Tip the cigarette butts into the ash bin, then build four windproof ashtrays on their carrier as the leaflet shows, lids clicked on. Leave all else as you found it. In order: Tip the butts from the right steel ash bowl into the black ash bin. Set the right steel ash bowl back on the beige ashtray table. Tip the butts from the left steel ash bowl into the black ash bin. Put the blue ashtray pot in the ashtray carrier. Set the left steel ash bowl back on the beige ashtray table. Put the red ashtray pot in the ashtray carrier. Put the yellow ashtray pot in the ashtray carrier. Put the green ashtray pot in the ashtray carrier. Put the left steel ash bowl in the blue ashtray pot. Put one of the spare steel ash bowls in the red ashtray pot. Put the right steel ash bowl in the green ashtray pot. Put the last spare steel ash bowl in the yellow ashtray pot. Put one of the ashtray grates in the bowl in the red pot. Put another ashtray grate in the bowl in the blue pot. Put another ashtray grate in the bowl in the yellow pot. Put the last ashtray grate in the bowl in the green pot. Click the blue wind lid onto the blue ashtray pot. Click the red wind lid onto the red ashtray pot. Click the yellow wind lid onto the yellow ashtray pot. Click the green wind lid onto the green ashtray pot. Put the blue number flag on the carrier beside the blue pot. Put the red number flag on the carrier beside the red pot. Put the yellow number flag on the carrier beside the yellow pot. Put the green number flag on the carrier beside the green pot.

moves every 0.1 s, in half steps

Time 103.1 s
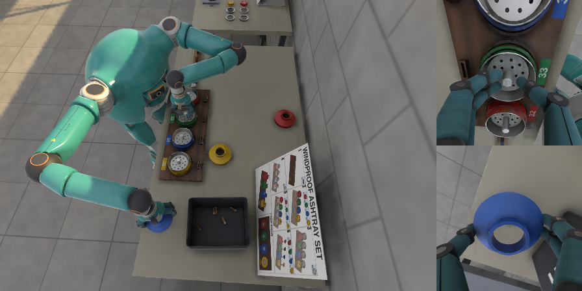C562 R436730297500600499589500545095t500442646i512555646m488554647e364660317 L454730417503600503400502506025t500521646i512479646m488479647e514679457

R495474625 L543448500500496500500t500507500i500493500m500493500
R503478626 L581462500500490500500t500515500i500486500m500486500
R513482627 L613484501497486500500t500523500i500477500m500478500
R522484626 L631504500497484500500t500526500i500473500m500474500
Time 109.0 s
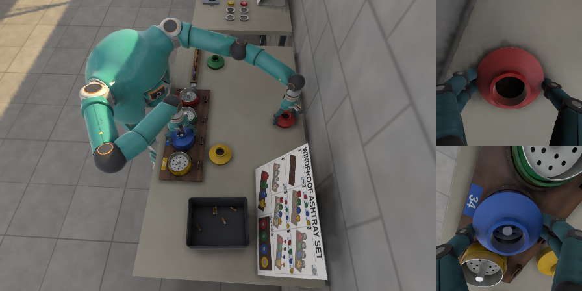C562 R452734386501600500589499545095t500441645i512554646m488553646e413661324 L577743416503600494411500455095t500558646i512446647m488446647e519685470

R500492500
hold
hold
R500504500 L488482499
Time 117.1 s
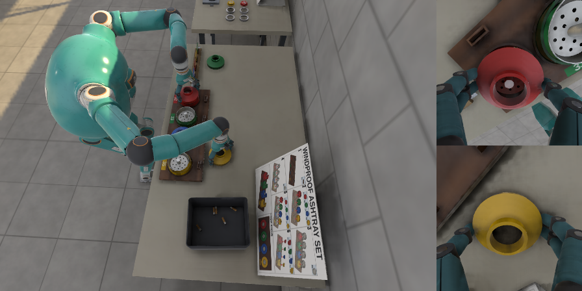C562 R496745368500600500569500573099t500438646i512554646m488555647e434665331 L456732448505600496431501427095t500558646i512446647m488446647e439681523

Rt500511501i500491500m500492500 L500512500
Rt500512501
Rt500512501i500490501m500491501 L500504500
Rt500513501
Rt500514501i500489500m500490500
L500510500
Rt500516501i500487500m500488500 L500516500
L500520500
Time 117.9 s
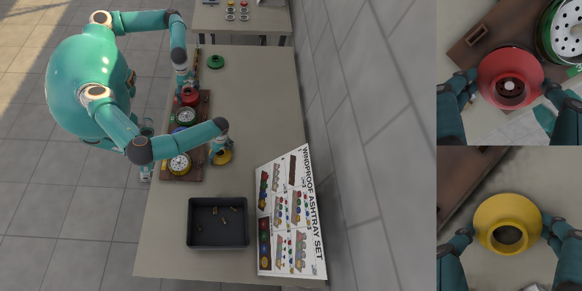C562 R495745368500600500569500573097t500440646i512554646m488554646e434665331 L456733448506600496431501427095t500558646i512446647m488446647e438682524

Rt500518501i500486501m500487501 L500526500
hold
Rt500520501i500484501m500485501
L498514499
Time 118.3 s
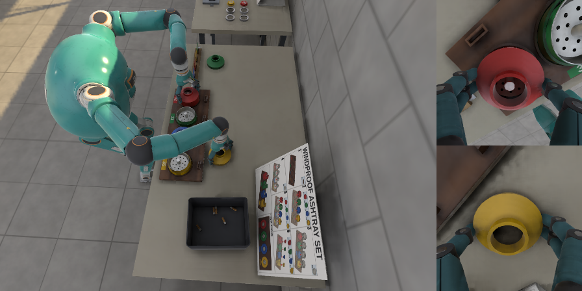C562 R495745368500600500569500573096t500440646i512554646m488554646e434665332 L456733448506600496431501427095t500558646i512446646m488446647e438683524

Rt500521501i500482500m500483500 L498506499
Rt500522501 L500498500
Rt500524501i500481500m500482500 L498490499
L498490499
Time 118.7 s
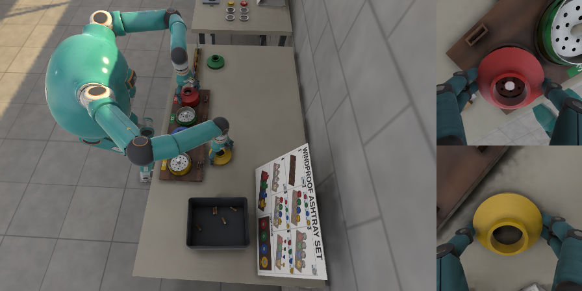C562 R496745368500600500569500573096t500440646i512553646m488554646e434665331 L456733448505600496431501427095t500558646i512446647m488446647e438682523

Rt500526500i500480500m500481500
hold
Rt500528500i500478500m500479500
R498496499
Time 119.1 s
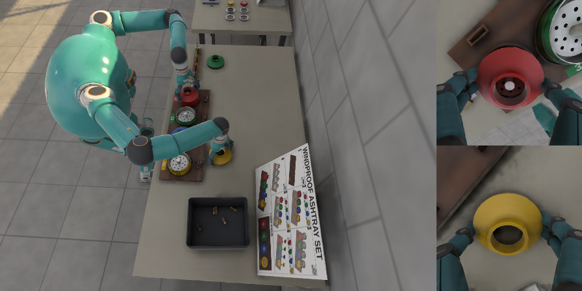C562 R496745368500600500569500573096t500441646i512553646m488554647e434665331 L456732448506600496432501427095t500558646i512446647m488446647e438682523

R492476497t500529499i500476499m500478499 L500500500
R483454492t500530499m500477499 L500502500t500472500i500524499m500524499
R459436481 Lt500490501i500508501m500508501
R434426467t500532499i500474499m500475499 Lt500501500i500499500m500499500
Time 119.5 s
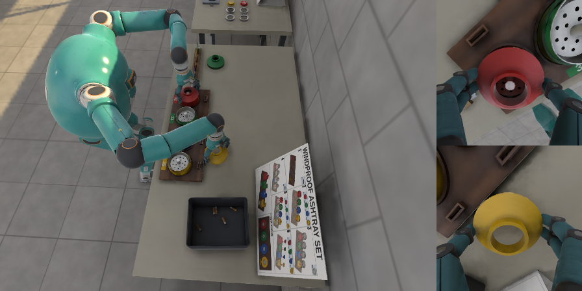C562 R491736366500600500569500573096t500441646i512553646m488554646e429661328 L456733448505600496431501427096t500559646i512446647m488446647e438682524

R415432457 L498498499t500502500i500498500m500498500
R401444451t500534499i500473499m500474499 L498496499t500503500i500497500m500497500
R394464448 L500494500t500503500i500496500m500496500
R395480449t500536498i500471498m500472498 L500490500t500509500i500488500m500488500
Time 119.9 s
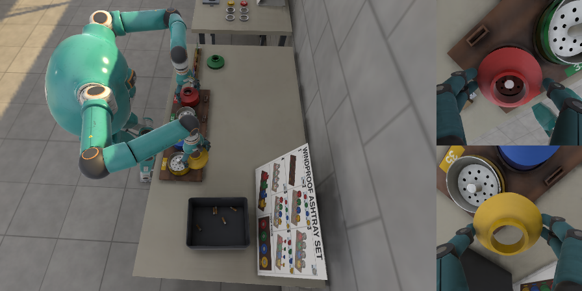C562 R467724354501600500569500573096t500441646i512553646m488554646e406656318 L456732448505600496431501427105t500563646i512442647m488441647e438682524

R416492458 L500468500t500507500i500490500m500490500
R439498471t500538497i500470498m500471498 L502446507t500500499i500497500m500498500
R468500486 L519444540502500501500t500501500i500498500m500498500
L537454577m500499500
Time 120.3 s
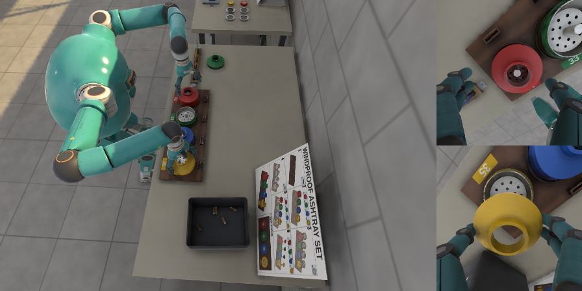C562 R456723348500600500569500573095t500441646i512553646m488554646e390654315 L459721454505600497431501427117t500568645i512434647m488433647e438676526

L550474605500500503500
L558494621502500504500
L560508625503500502500
L560514625503500502500
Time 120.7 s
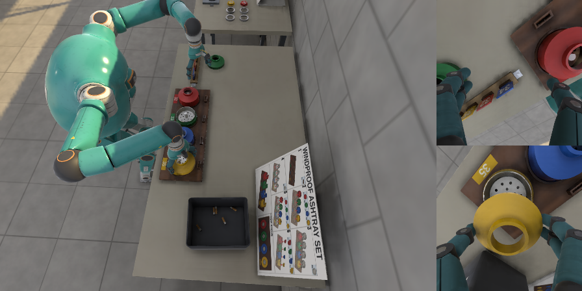C562 R456723349500600500569500573095t500441646i512553646m488554646e391654315 L471720480503600497431500427120t500570646i512432647m488432647e432675543

L560524625503500502500
L559532624503500502500
L557540622503500502500
L553542614503500502500
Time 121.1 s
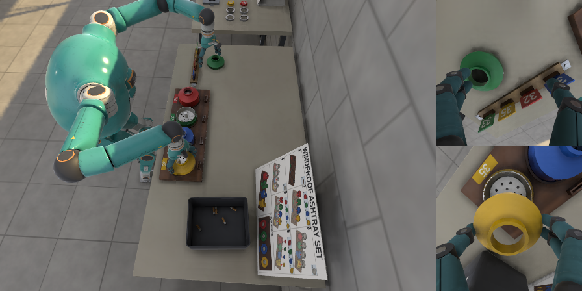C562 R456723349500600500569500573095t500441646i512553646m488554646e391654315 L484727507500600499431499427120t500570646i512432647m488432647e426678553

L543536594
L533526566503500500500
L517514533
hold
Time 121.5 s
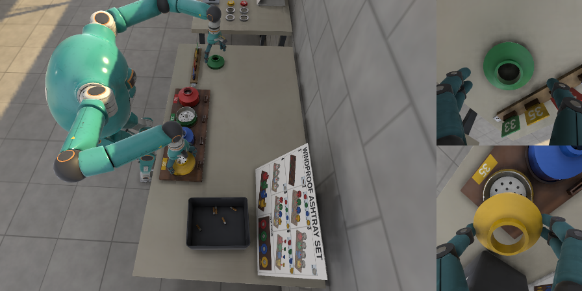C562 R456723349500600500569500573095t500441646i512553646m488554646e391654315 L490732519500600500431500427120t500570646i512432647m488432647e424680555

hold
hold
R483512515 L502526497t500495500i500504500m500504500
R470522530 L505554496t500487500i500512500m500512500
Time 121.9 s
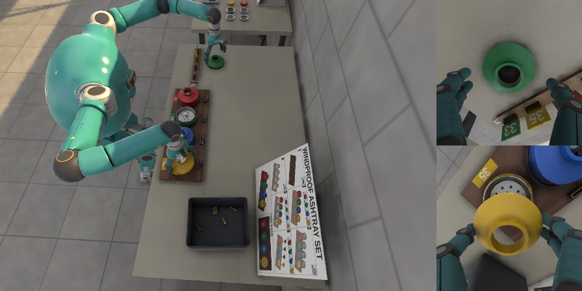C562 R454725351500600500569500573095t500441646i512553646m488554646e390654315 L491736519500600500431500427115t500567646i512434647m488434647e425681555

R470526530 L502560497
R477526523503500500500 L501548498t500491500i500511500m500511500
R487522513 L500528500t500495500i500511500m500511500
R495520504e504508498 Lt500500502i500504501m500504501
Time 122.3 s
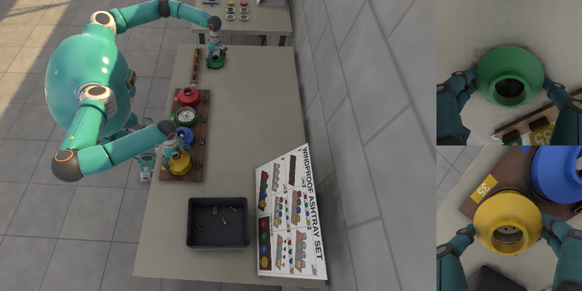C562 R450729355500600501569499573095t500441646i512553646m488554646e389654315 L491744519500600500432500427098t500559645i512444646m488444646e425686554

R500518500 Lt500484502i500514501m500514501
R502516501 Lt500468501i500523501m500523501
R500520500 Lt500464499i500526500m500526500
R500520500 Lt500463497i500530498m500530498
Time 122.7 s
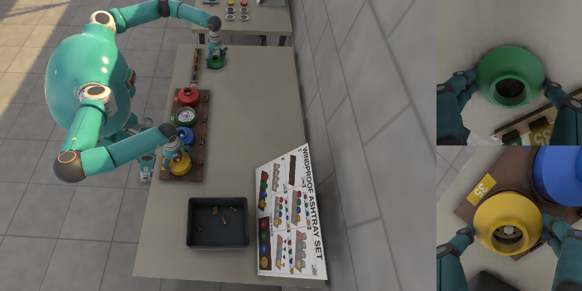C562 R450734355500600501569499573095t500441646i512553646m488554646e390655314 L491744519500600500432500427096t500558647i512445647m488445647e425686554

R500512500 Lt500462496i500531498
R500506500
Lm500530498
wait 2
R500512500
R502518501
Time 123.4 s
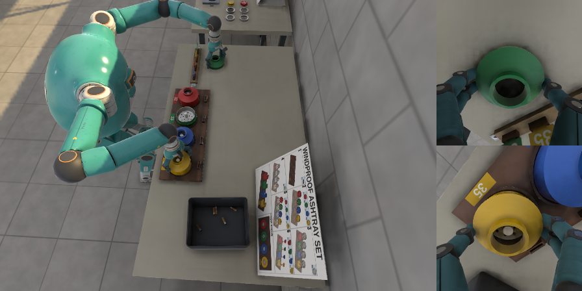C562 R450735355500600501569499573095t500441645i512553646m488554646e391655315 L491744519501600500432501427095t500558646i512445647m488445647e425686554

R500522500
R500526500i500468498m500469498
hold
hold
R498514499
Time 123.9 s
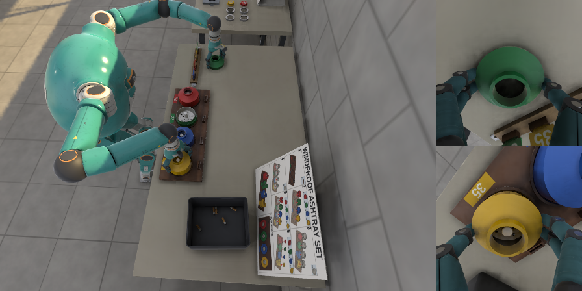C562 R450735355500600501569499573095t500440645i512552646m488553646e391655315 L491744519501600500431501427095t500558646i512445647m488445647e425686554

R498506499
R498498499
R498492499
R500490500
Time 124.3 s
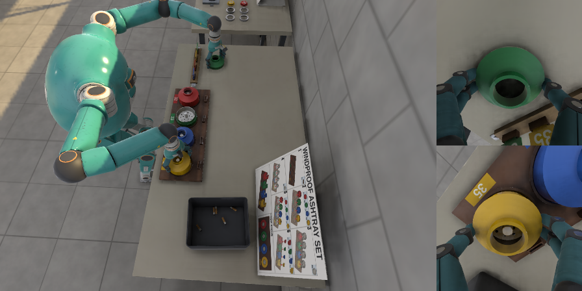C562 R450734355500600501569499573095t500440645i512553646m488553646e391655315 L491744519500600500431501427095t500558646i512446647m488446647e425686554

hold
hold
hold
R500502500 L497478490
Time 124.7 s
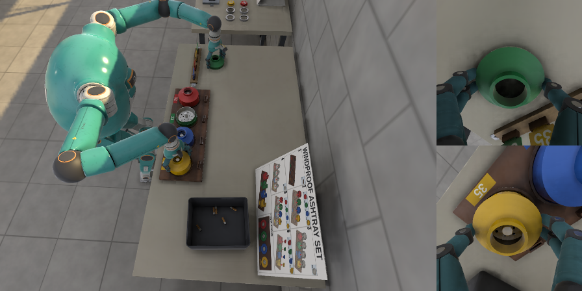C562 R450734355500600501569499573095t500440645i512552646m488553646e390655315 L491743519500600500431500427095t500558646i512446647m488446647e425686554

R500506500t500528501i500476499m500477499 L492452478
Rt500510501i500492500m500492500 L479430448
R500498500t500499500i500501500m500501500 L464426422
Rt500498500i500502500m500502500 L455426405
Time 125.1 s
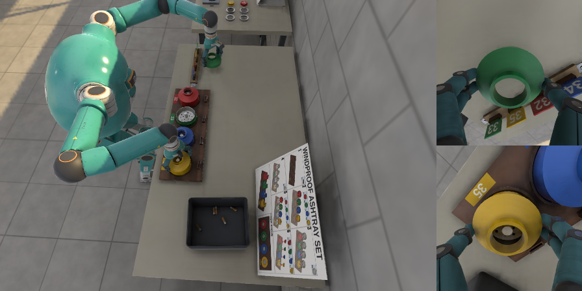C562 R450734355500600501569499573099t500438645i512554646m488555646e390655315 L485728505500600500431501427095t500558646i512446647m488446647e426680553

Rt500497500i500503500m500503500 L452428395
R500496500t500497500i500504500m500504500 L450434391
R498490499t500492500i500512500m500511500 L450442388e527462445
R498468499t500494500m500511500 L448454384499500502500e525450441
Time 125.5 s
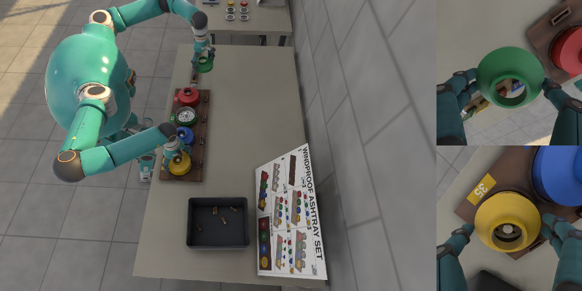C562 R450733355500600501569499573108t500434645i512559647m488559646e390654315 L475716484500600501431501427095t500558646i512446647m488446647e431673543

R500448500500502500500t500497500 L446468380e525460436
R500446500499512502500m500503500 L445486379e526480424
R500456500499520502500 L446498377
R500476500500516500500t500501500 L446516377
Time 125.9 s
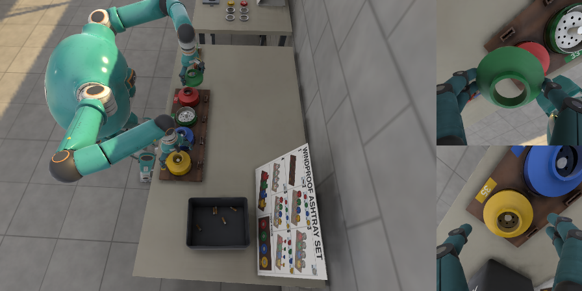C562 R450722355500600500575500566119t500431645i512567646m488567646e388654314 L462712454500600501431500427095t500558646i512446647m488446647e437666526

L445532382
Rt500501501 L447536383
L450538388
L459534410
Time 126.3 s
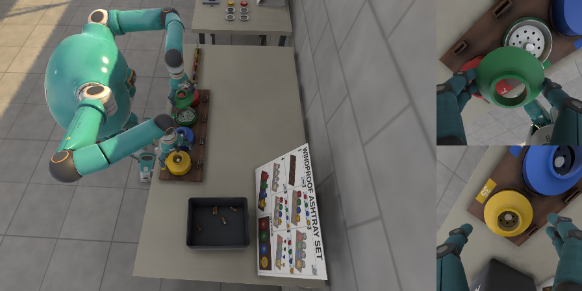C562 R450721355500600501576500565118t500432646i512567646m488567646e388654314 L450721429500600501431500427095t500558646i512446647m488446647e440669505

L471524437
L484512468
hold
hold
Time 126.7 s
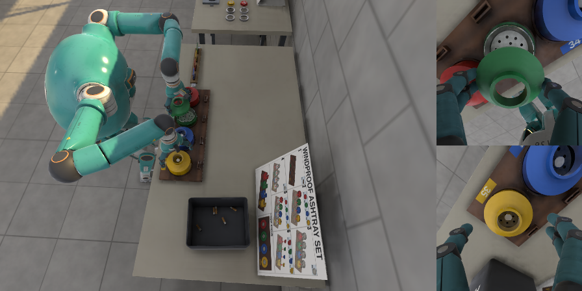C562 R450721355500600501576500565118t500432646i512567646m488567646e388654314 L447723423500600501431500427095t500558646i512446647m488446647e439671497

hold
L518508486
L534516473
L534520473
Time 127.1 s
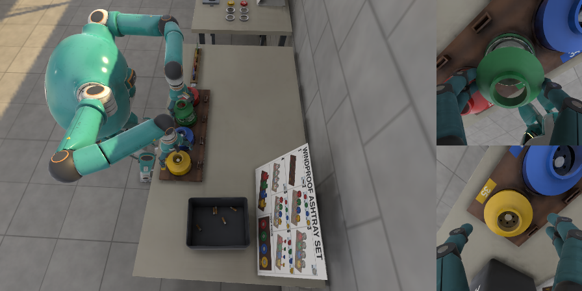C562 R450721355500600501576500565118t500432646i512567646m488567646e388654314 L452725419499600500432500427095t500558646i512446647m488446647e439672494

L526518480501500498500
L513518490
L502518497
L500518500
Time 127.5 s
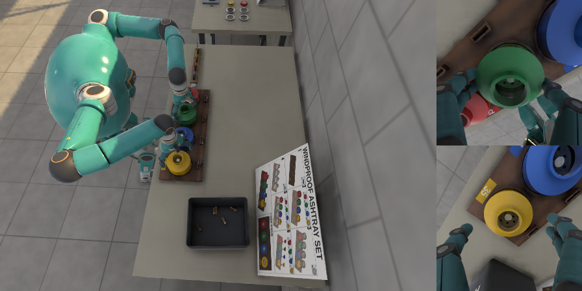C562 R450721355500600501576500565118t500432646i512567646m488567646e388654314 L454729417500600501432501427095t500558646i512446647m488446647e438674490

L500516500
L500518500
L500520500
L500514500
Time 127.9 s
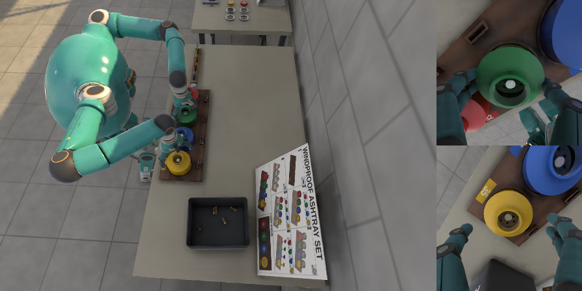C562 R450721355500600501576500565118t500432646i512567646m488567646e388654314 L454733417500600501431501427095t500558646i512446647m488446647e438676490

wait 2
L500510500
L500516500
L500522500
L500526500
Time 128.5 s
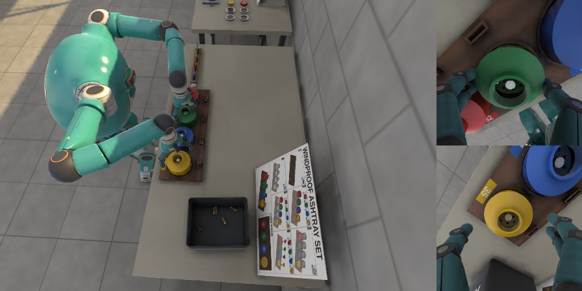C562 R450721355500600501576500565118t500432646i512567646m488567646e388654314 L454733417501600500432501427095t500558646i512446647m488445646e438676490

hold
hold
L499514502
L499506502
L500498500
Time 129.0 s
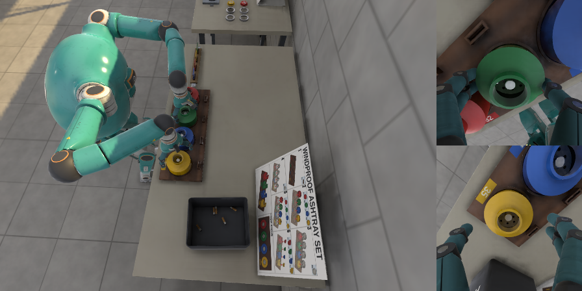C562 R450722355500600501576500565118t500432646i512567646m488567646e388654314 L454734417501600501431501427095t500558646i512446647m488446646e438676490

L500490500
L500490500
hold
hold
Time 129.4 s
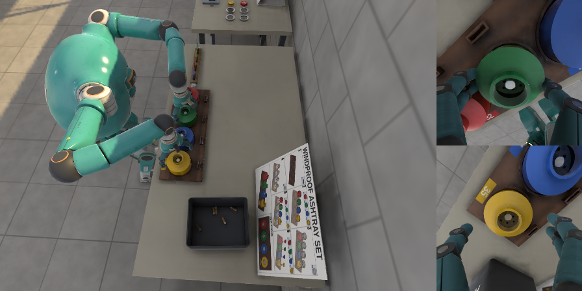C562 R450721355500600501576500565118t500432646i512567646m488567646e387654314 L454732417500600501431501427095t500558646i512446647m488446646e438675490

hold
L500502500
L500504500t500472500i500523499m500523499
Lt500490501i500508501m500508501
Lt500501500i500499500m500499500
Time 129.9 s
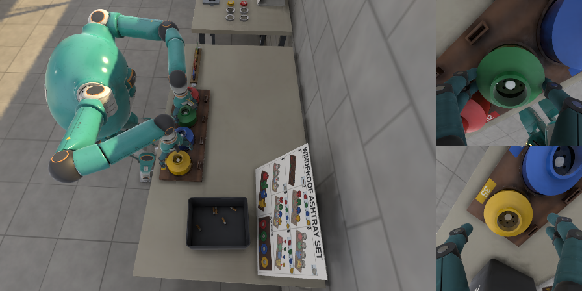C562 R450721355500600501576500565118t500432646i512567646m488567646e388654314 L454733417500600501432501427097t500559646i512445647m488445647e438676490

Lt500502500i500498500m500498500
L499496502t500503500i500497500m500497500
L500494500t500503500i500496500m500496500
L500490500t500510499i500488500m500489500
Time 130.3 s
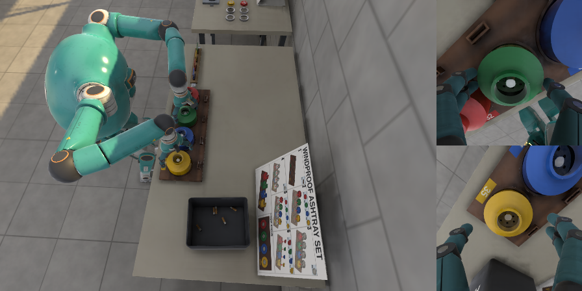C562 R450721355500600501576500565118t500432646i512567646m488567646e388654314 L454732417500600501431501427105t500563645i512441647m488441647e438675490

L500468500t500507500i500491500
L496444505500502500500t500504500m500494500
L478432528500510500500m500498500
R501500506t500504500i500495500m500495500 L458432558500520500500t500499500
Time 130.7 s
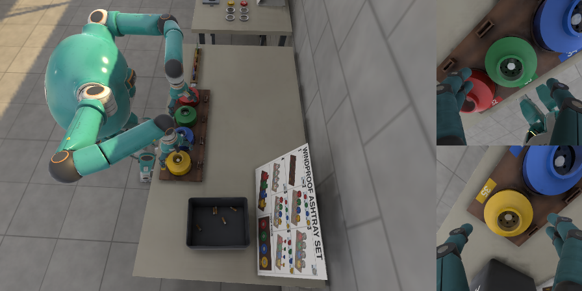C562 R450721355500600501576500565118t500432646i512567646m488567646e388654314 L451720421501600501428501431119t500569645i512433647m488433647e439670493

R502500530500504500500t500512500i500488500m500487500 L439438582500530500500t500499500
R505500559500510500500i500488500 L427448598499536502500
R507500592500516500500t500508499i500488500m500488500 L421454606500538503500
R509500619500520500500t500505499i500488500m500488500 L421456608502538501500e482458602
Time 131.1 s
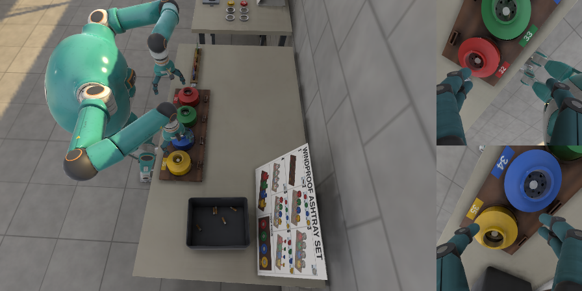C562 R451721371500600500582500558092t500444646i512553647m488553646e397654316 L435708443501600500412501453118t500568645i512433647m488433647e439664514

R510500631500522500500t500504500i500488500m500488500 L418456609502538501500e473454603
R509500636500522500500t500506500i500488500m500488500 L418454609502538504500e468470600
R508502637502522501500t500508500i500488500m500488500e632502572 L420456607502538504500e463482593
R510500637503524500500t500509500i500488500m500488500e625496590 L423456602500538503500e461484589
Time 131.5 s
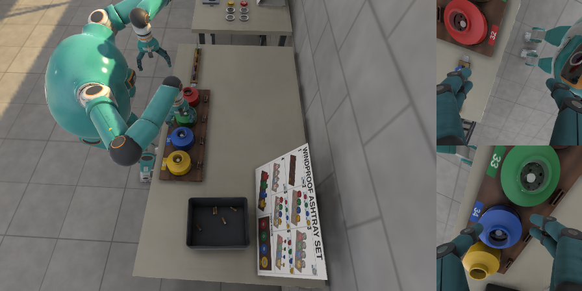C562 R453722401500600500590500543070t500451645i512538647m488539646e426656327 L417698466501600499402501480118t500568645i512433647m488433647e432657536

R509500636502524501500t500509500i500488500m500488500e617502603 L437466585502532504500e465490571
R509500636502522501500t500509500i500488500m500488500e603502615 L453476560502522504500e468494551
R509502636501522498500t500510500i500488500m500488500e588500621 L476488532
R507502635501522498500t500512500i500494500m500490500e573502628 L493496509502504501500
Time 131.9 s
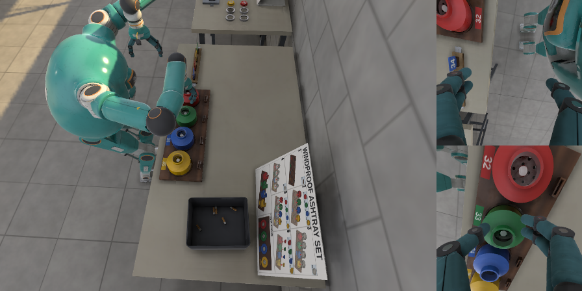C562 R455722431500600500596500527045t500462645i512525647m488525647e449656353 L409694477500600500400500493118t500568645i512433647m488433647e425655548

R509500636501522498500t500512500i500495500m500495500e558500634
R509500636503522500500t500512500i500496500m500497500e541498633
R507502635502522501500t500503500i500499500e528504633
R509500636501522498500t500507498i500492498m500492498e516504633
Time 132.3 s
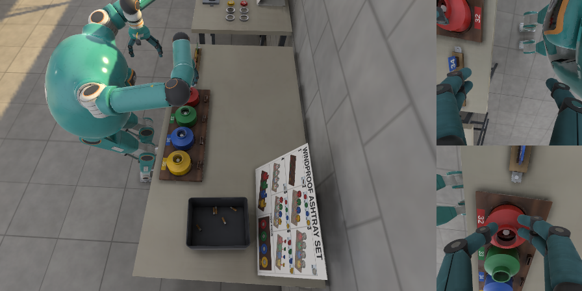C562 R457722461499600499599501510030t500473646i512521647m488521647e459656383 L409694477500600500400500494118t500568645i512433647m488433647e425655548

R510500631501522498500t500503500i500499500m500499500e502500628
R510502624501520498500t500508498i500495499m500495499
R507500602501516498500t500517494i500488496m500489496
R505498572503512500500t500501500i500499500m500501500
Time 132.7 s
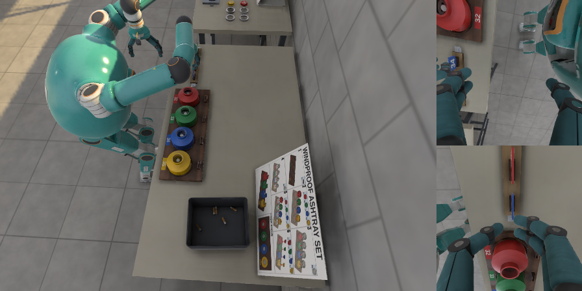C562 R458722486500600499600500496009t500486642i512512644m488512644e458657410 L409694477500600500400500494118t500568645i512433647m488433647e425655548

R505500536t500497502i500505501m500505501
R503500510501502498500
hold
Ri500502501m500502501
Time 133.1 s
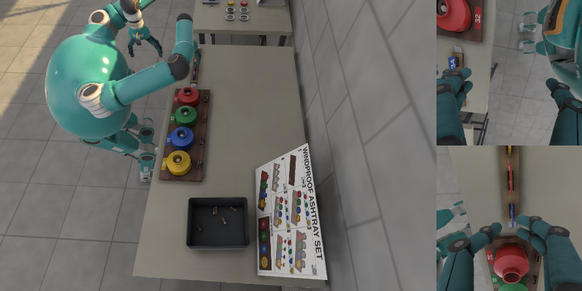C562 R459722488500600500600500494023t500480645i512520646m488519646e457658414 L409694477500600500400500494118t500568645i512433647m488433647e425655548

hold
hold
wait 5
R506520499
R510540497t500503500i500496500m500496500
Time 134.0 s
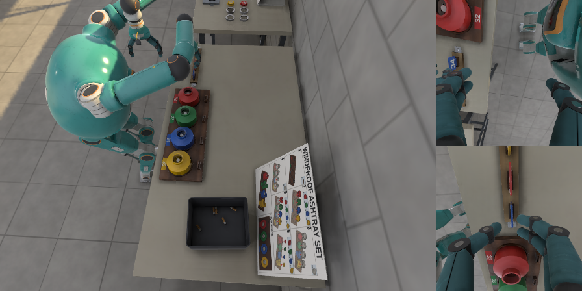C562 R459724488500600500600500494023t500479645i512520647m488520647e457659414 L409694477500600500400500494118t500568645i512433647m488433647e425655548

R508548496t500504500i500495500m500495500
R507546498t500504500i500495500m500495500
R504542498t500504500i500495500m500495500
R501536498t500504500i500495500m500495500e502514501
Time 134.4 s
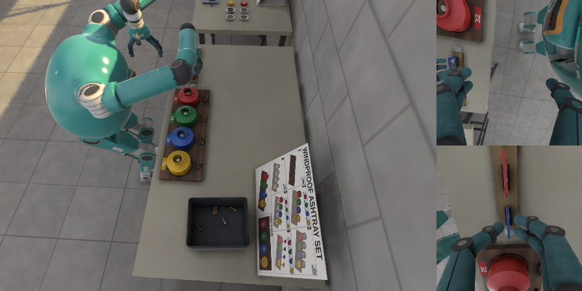C562 R461734488500600500600500494014t500484645i512515647m488515647e459665414 L409694477500600500400500494118t500568645i512433647m488433647e425655548

R499520502t500504500i500495500m500495500
Rt500504501i500495500m500495500
Rt500504501i500494500m500495500
Rt500505500i500494500m500495500
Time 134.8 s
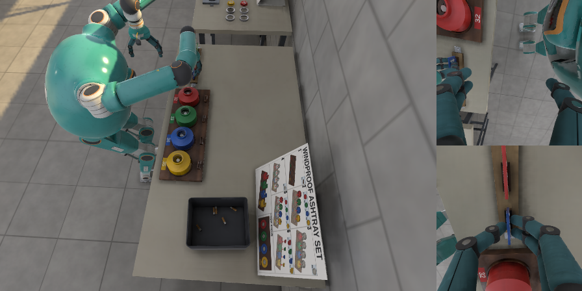C562 R460736488500600500600500494004t500488646i512509647m488509647e459666414 L409694477500600500400500494118t500568645i512433647m488433647e425655548

Rt500506500m500495500
Rt500505497i500497498m500497498
Rt500510495i500493496m500493496
Rt500515491i500488493m500488493
